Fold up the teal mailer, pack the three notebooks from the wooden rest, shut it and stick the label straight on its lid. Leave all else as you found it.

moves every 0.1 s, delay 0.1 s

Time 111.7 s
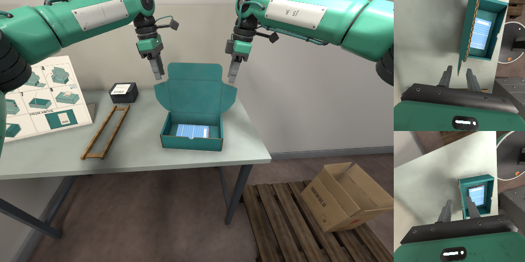C542 R533560392486599500492499400036e595516316 L464561397513599498491499400036e408520320 E501541

hold
hold
R499505496 L501506496
R498512494500500500494 L501513494500500500494
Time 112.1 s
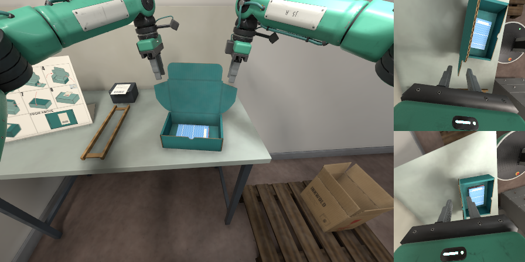C542 R533560392486599500492499400036e595516316 L465561397513599498491499400036e408520320 E501541

R498517495 L501517495
R498517498500500500491 L502516497501500500490
R499514499 L502514498
R499509499500500500480 L502510499500500500480
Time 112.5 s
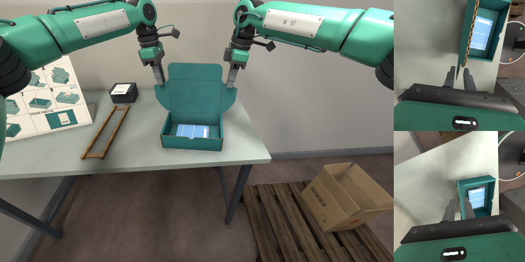C542 R532567391486599500492499400020e596519317 L465567396513599498491499400020e405522320 E501541

R499505498 L501505498
hold
L501501499
R500502499500502500500 L501501499500499500500
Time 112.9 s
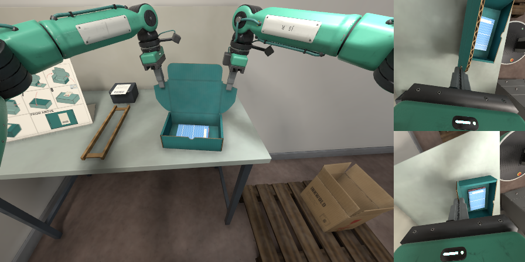C541 R532569391486599500492499400002e597520317 L465570396513599498491499400002e405524321 E501541

R499502498500508500500 L501501498500492500500e501498499
R499502496500516500500 L501501496500484500500
R498502493501524500500e503491494 L501502493500476500500
R497503491502531500500e504487492 L502502491501469499500
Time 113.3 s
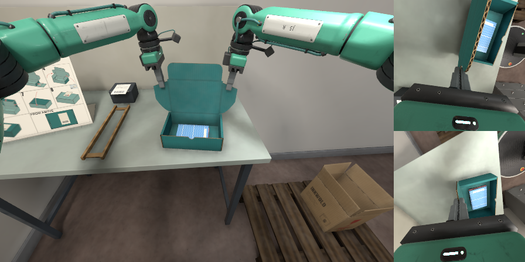C541 R532569390487599503476500403002e598517316 L465569395513599501506500400002e403522319 E501541

R496503489503535501500e504485490 L502503489502465499500
R496504489504536501500 L503503488503464499500
R495504490504536501500 L504504488503463498500e492486489
R495505490505537501500 L505504488503463497500e495484489
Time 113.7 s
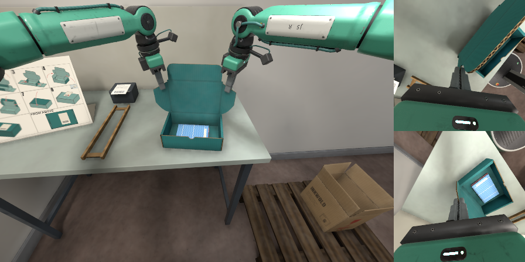C541 R531569386490598514434504425002e600510311 L466569391512598513553504415002e398516314 E501541

R494505490506537502500 L505505488504464496500
R494506490507537503500 L505506488505464496500
R494506490508536504500 L505506488506465495500
R494507490509534505500 L505507487507466494500e501484490
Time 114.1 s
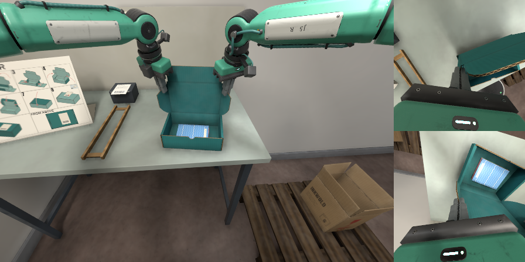C541 R528570382496596527405505468002e598501306 L468570387508596527588506453002e396510310 E501541

R494509489511532505500 L505509486509468492500e500483488
R495510487513528505500e489483490 L504510485511472492500e499484488
R497511486515520505500e496491493 L502512484513480492500e496488488
R499513485517513503500e501497497 L500515484515487494500e493492489
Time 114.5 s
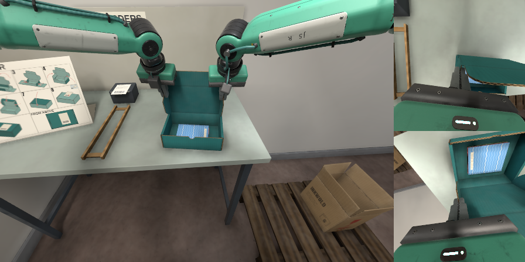C541 R525572377504590544400499510002e595494301 L471572381503589545600500493002e395502303 E501541

R500518482521507500500e504504502 L497519482520493495500e485505494
R500521480525503498500e503510509 L495523480523497497500e480517500
R500524480526500497500e495511513 L494527480525500498500e478532509
R501525482526499497500e483511517 L494528482525501498500e482539516
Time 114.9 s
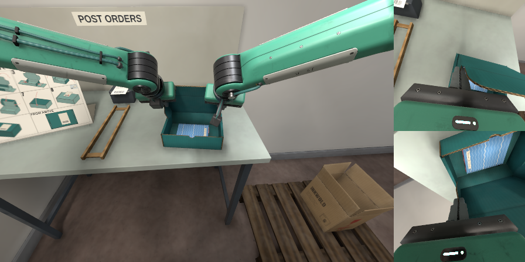C541 R523579370507570571401494516002e594496303 L470579374504570571600495499002e388507302 E501541

R502526484525499496500e478519524 L495529485525501499500
R502526486526499495500e479534533 L495529487525502500500e495548524
R503524490523499495500 L497526491522502501500e491559523
R503519493518499496500 L497521494517501501500e490558518
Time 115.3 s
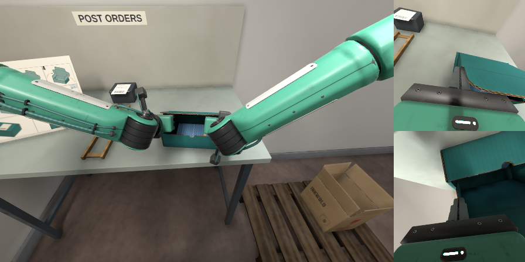C541 R523590363508540591401497510002e585506314 L470590367508539592600497493002e384526311 E501541

R503501499501499498500 L496504499501501502500e490520501
R504484503485500499500 L497486503484500504500
R506473507475501501500 L499474506474500504500
R506474508476501503518 L500474508475499502500
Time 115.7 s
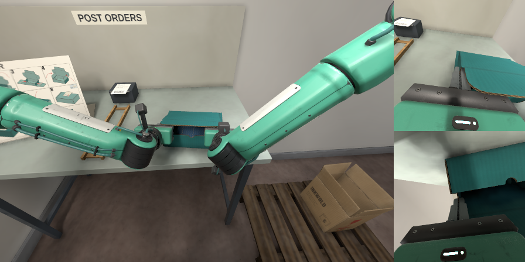C541 R524590363508545589400501508002e590502309 L470590367508544590600501491002e382525308 E501541

R503481508484501503500 L499482507483499500500
R500490504493500502500 L500490504492500499500e502488494
R499495498 Le502496498
R499493493e499494495
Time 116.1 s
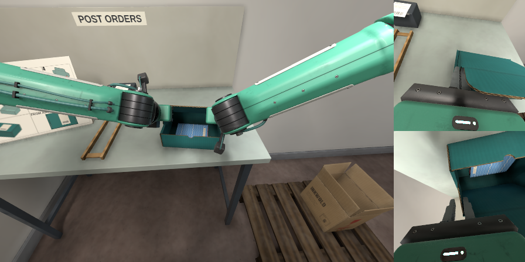C541 R524584366506562579400500508020e596498304 L469584370507562578600500491002e381518304 E501541

R499489486
R501485482499499499500
R509480483496494497500
R519477488494487494506 L501499499
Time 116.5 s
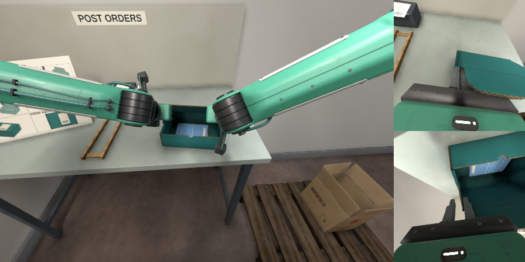C541 R524579361506562578400501507020e599494299 L469584370507562578600500491002e382518304 E501541

R523475494490480490500e547500470
R522475500487475487506e548510474
R520475504486473486500
R517477504486472487507
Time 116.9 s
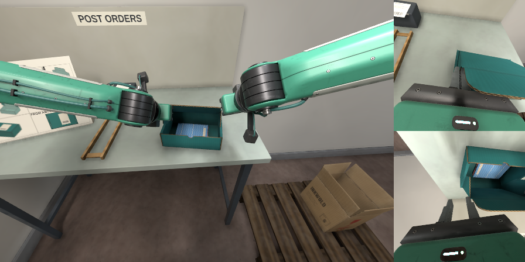C541 R532570359496572569403513481032e614494289 L469584370507562578600500491002e381518305 E501541

R512479504486472486500
R507483505486472486506
R500486507486471486500
R495489508486471486507
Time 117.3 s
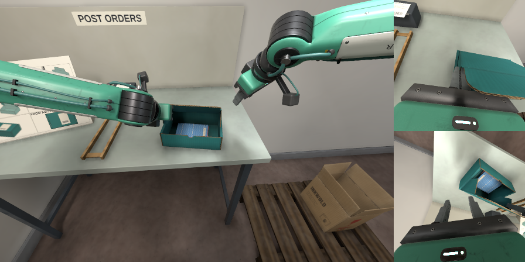C541 R537561361487586550422522442045e622498286 L469584370507562578600500491002e381518304 E501541

R492491508486471486500
R490492508486472486510
R488492508486472486500e466501528
R484493508487473486500
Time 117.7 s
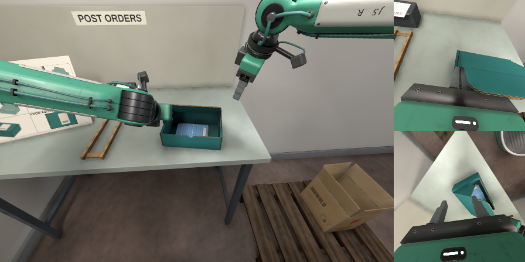C541 R534557365490597523461517410062e611501298 L469584370507562578600500491002e381517304 E501541

R469496507490478489500
R454502506492484492500
R446507504496492496500
R447511501499497498500e452503519 L500499499501500500514
